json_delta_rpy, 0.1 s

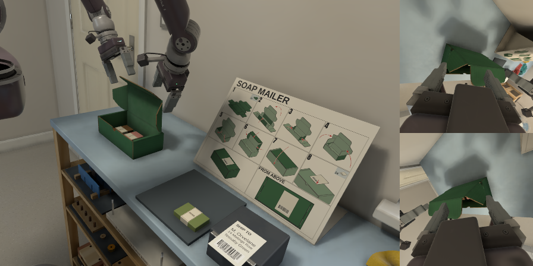R 507 -118 198, 12 50 -86, -20 -83 -51, 91. L 509 123 197, 9 -50 -86, 19 -84 51, 91. Base. Camera 0 -763 479, 66 62 -43, 72 -69 11

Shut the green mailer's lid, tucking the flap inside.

{"right": {"position": {"x": 0.5, "y": 3.4, "z": -9.3}, "rotation": {"roll": 1.3, "pitch": -0.1, "yaw": -2.6}}, "left": {"position": {"x": 1.0, "y": -3.8, "z": -8.2}, "rotation": {"roll": -1.5, "pitch": -0.1, "yaw": 3.0}}}
